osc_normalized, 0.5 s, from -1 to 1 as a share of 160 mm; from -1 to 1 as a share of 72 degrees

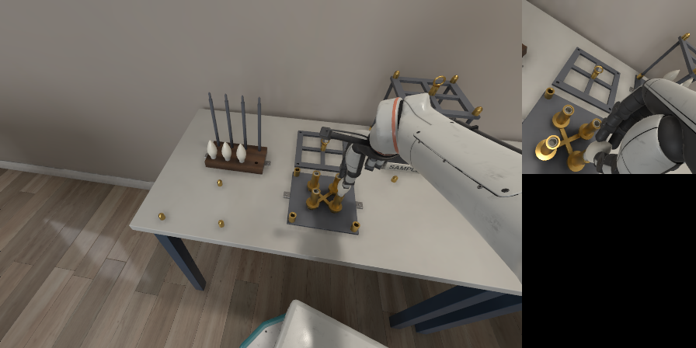R 484 162 992, -8 0 -100, 99 13 -8, 14, tips 22 50 176, 34 83 178, 9 86 178, -14 60 80, -31 59 72. Base. Head 27 49. Camera 10 192 1487, 58 29 -76, 45 -89 0

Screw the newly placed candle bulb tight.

[0.004, 0.001, -0.001, 0.000, 0.000, -0.505, 1.00, 0.000, 0.000, 0.000, 0.000, 0.000, 0.000, 0.000, 0.000, 0.000, 0.002, 0.011, -0.008, 0.000, 0.000, 0.000, 0.000, 0.000, 0.000, 0.000, 0.000]
